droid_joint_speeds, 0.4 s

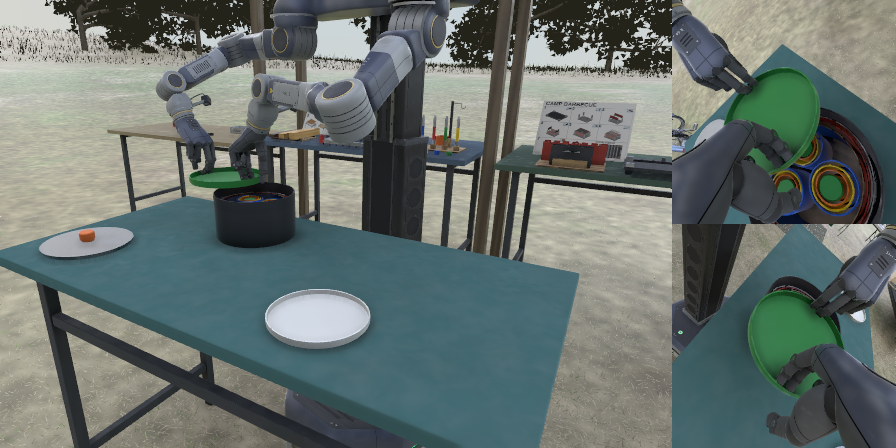R joints 86 85 -111 97 113 -70 -97, 329 -347 156, 3 -15 -99, -16 98 -15, 31, tips 15 24 125, 24 70 125, 6 70 125, -10 40 66, -21 39 60. L joints 6 61 -93 101 53 -66 16, 292 -124 157, -2 15 -99, -15 98 15, 30, tips 15 -25 124, 24 -69 125, 6 -69 125, -10 -40 66, -21 -39 60. Torso joints 679. Base. Camera 946 861 426, -65 -68 -32, -72 69 0

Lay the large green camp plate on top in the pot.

[0.00, -0.01, 0.00, -0.02, 0.01, -0.01, -0.02, 0.84, 0.000, 0.000, 0.000, -0.001, -0.003, -0.001, 0.000, 0.000, 0.000, 0.000, 0.000, 0.000, 0.000, 0.000, 0.000, -0.02, 0.00, 0.01, -0.02, 0.01, 0.00, 0.00, 0.85, 0.000, 0.000, 0.000, 0.000, 0.000, 0.000, 0.000, 0.000, 0.000, 0.000, 0.000, 0.000, 0.000, 0.000, 0.000, 0.000, -0.035, 0.217, -0.003]
